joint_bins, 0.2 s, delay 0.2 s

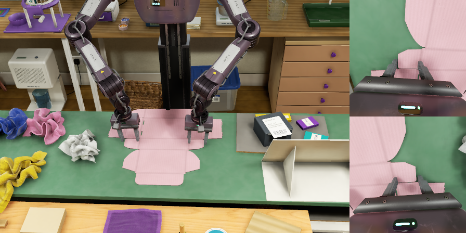R joints 64 27 -89 65 -67 -13 126, 526 -142 15, 0 8 -100, -2 -100 -8, 56. L joints 64 25 -89 63 -67 -12 123, 532 143 15, 0 -7 -100, -1 -100 7, 56. Torso joints 821. Base. Camera 1764 205 1203, -76 -9 -65, -8 100 -5

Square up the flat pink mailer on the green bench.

130 130 130 138 123 123 136 130 128 128 128 128 128 128 128 130 128 128 128 128
